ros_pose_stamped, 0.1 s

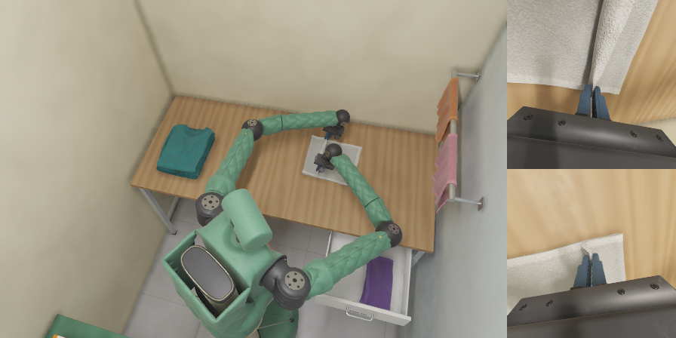R 740 167 874, -16 28 -95, -47 82 32, 5. L 945 279 874, -16 27 -95, -47 82 32, 5. Base. Camera -186 -517 2698, 31 44 -84, 72 -69 -10
right_pose: {position: {x: 0.7401, y: 0.1670, z: 0.8742}, orientation: {x: 0.254, y: -0.954, z: -0.156, w: 0.042}}
right_gripper: {position: 0.0047}
left_pose: {position: {x: 0.9449, y: 0.2794, z: 0.8736}, orientation: {x: 0.254, y: -0.954, z: -0.156, w: 0.044}}
left_gripper: {position: 0.0049}
base: {forward: 0.0000, left: 0.0000, turn_left: 0.000}

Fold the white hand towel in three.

right_pose: {position: {x: 0.7412, y: 0.1636, z: 0.8634}, orientation: {x: 0.254, y: -0.952, z: -0.165, w: 0.042}}
right_gripper: {position: 0.0060}
left_pose: {position: {x: 0.9471, y: 0.2759, z: 0.8636}, orientation: {x: 0.254, y: -0.953, z: -0.161, w: 0.043}}
left_gripper: {position: 0.0065}
